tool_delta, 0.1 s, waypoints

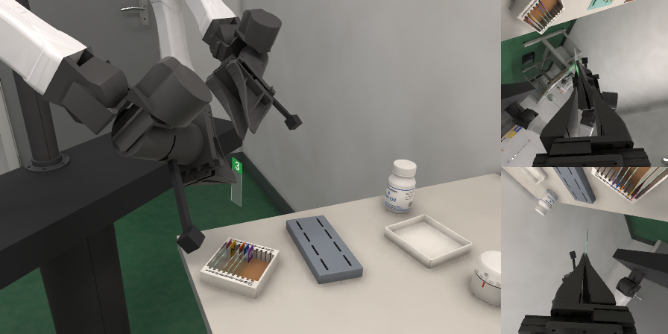R -28 301 578, 53 44 73, -82 48 31, 0. L -3 259 671, -21 25 -95, 73 -60 -32, 22. Camera 457, 0 44 90, 100 -1 0

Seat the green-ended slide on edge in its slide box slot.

R507501499495511506500 L498504483499503496500
